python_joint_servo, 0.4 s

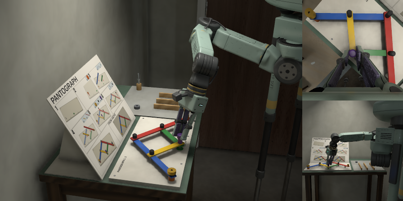R joints 68 107 -86 119 -91 74 60, 726 -61 66, 34 -3 -94, -12 -99 -1, 20. Torso joints 619. Base. Camera 1481 759 706, -55 -72 -42, -79 61 0
arm.servo_j([1.195, 1.861, -1.506, 2.072, -1.586, 1.295, 1.052])
arm.gripper.move(0.020)
torso.move(0.619)
base.move(0.000, 0.000, 0.000)

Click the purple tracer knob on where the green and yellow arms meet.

arm.servo_j([1.189, 1.864, -1.508, 2.066, -1.580, 1.302, 1.049])
arm.gripper.move(0.032)
